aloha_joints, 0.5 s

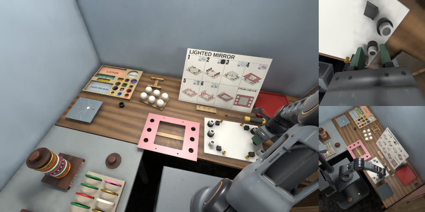R joints 35 27 117 0 37 -70, 390 -229 834, 0 1 -100, 57 -82 -1, 39. Torso joints 442. Base. Head 11 52. Camera 13 181 1463, 60 12 -79, 19 -98 0
[0.609, 0.464, 2.037, 0.007, 0.648, -1.225, 0.41, 0.442, 0.000, 0.000, 0.000, 0.196, 0.915]

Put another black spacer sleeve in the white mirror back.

[0.378, 0.276, 2.172, 0.055, 0.680, -0.941, 0.45, 0.442, 0.000, 0.000, 0.000, 0.196, 0.915]
